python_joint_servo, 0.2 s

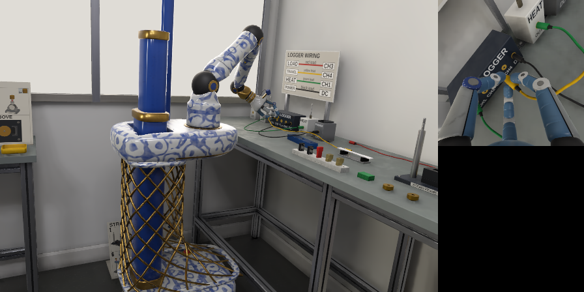R joints -13 46 38 113 77 -73 115, 562 197 922, 75 -37 -55, -64 -20 -74, 13, tips 0 -19 147, 10 2 145, -15 2 146. Torso joints 525. Base. Camera -558 -1350 1190, 45 86 -23, 89 -44 7
arm.servo_j([-0.223, 0.798, 0.658, 1.965, 1.348, -1.279, 2.004])
arm.gripper.move(0.013)
arm.move_thumb(0.000, -0.019, 0.147)
arm.move_index(0.010, 0.002, 0.145)
arm.move_middle(-0.015, 0.002, 0.146)
torso.move(0.525)
base.move(0.000, 0.000, 0.000)

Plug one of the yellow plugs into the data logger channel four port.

arm.servo_j([-0.231, 0.827, 0.644, 1.947, 1.333, -1.279, 2.017])
arm.gripper.move(0.000)
arm.move_thumb(0.000, -0.020, 0.147)
arm.move_index(-0.004, -0.001, 0.138)
arm.move_middle(0.000, 0.001, 0.139)
